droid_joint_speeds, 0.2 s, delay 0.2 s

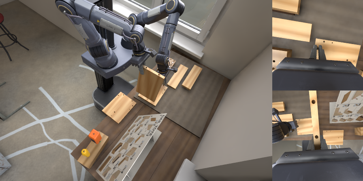R joints 41 -2 59 112 -25 59 22, 400 -186 319, 30 2 -95, 7 -100 0, 16. L joints -15 54 16 103 -76 42 94, 496 17 69, 34 4 -94, 14 -99 0, 6. Torso joints 589. Base. Camera 653 -681 970, -26 47 -84, 79 60 9

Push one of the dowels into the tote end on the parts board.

[0.00, 0.00, 0.00, 0.00, 0.00, 0.00, 0.00, 1.00, 0.02, 0.03, -0.04, 0.01, -0.05, -0.05, 0.03, 1.00, 0.000, 0.000, 0.000, 0.00]
